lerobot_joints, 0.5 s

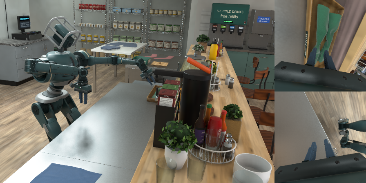R joints 121 50 -119 107 -72 80 -39, 440 -233 110, 0 1 -100, -100 1 0, 26. L joints 81 63 -75 78 66 -64 119, 623 466 104, 58 13 -80, 79 15 60, 24. Torso joints 323. Base. Camera 1518 -1496 749, -45 84 -32, 87 48 4
{"right_j1.pos": 121.1, "right_j2.pos": 49.6, "right_j3.pos": -118.8, "right_j4.pos": 107.0, "right_j5.pos": -71.9, "right_j6.pos": 80.4, "right_j7.pos": -38.6, "right_grip.pos": 23, "left_j1.pos": 81.1, "left_j2.pos": 62.7, "left_j3.pos": -74.7, "left_j4.pos": 78.4, "left_j5.pos": 66.5, "left_j6.pos": -64.1, "left_j7.pos": 119.1, "left_grip.pos": 22, "t1.pos": 323.1, "forward.pos": 0.0, "left.pos": 0.0, "turn_left.pos": 0.0}

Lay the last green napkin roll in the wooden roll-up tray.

{"right_j1.pos": 121.0, "right_j2.pos": 49.6, "right_j3.pos": -118.8, "right_j4.pos": 107.0, "right_j5.pos": -72.0, "right_j6.pos": 80.3, "right_j7.pos": -38.5, "right_grip.pos": 23, "left_j1.pos": 89.8, "left_j2.pos": 66.0, "left_j3.pos": -73.9, "left_j4.pos": 84.2, "left_j5.pos": 79.0, "left_j6.pos": -89.7, "left_j7.pos": 117.9, "left_grip.pos": 55, "t1.pos": 323.9, "forward.pos": 0.0, "left.pos": 0.1, "turn_left.pos": 0.0}
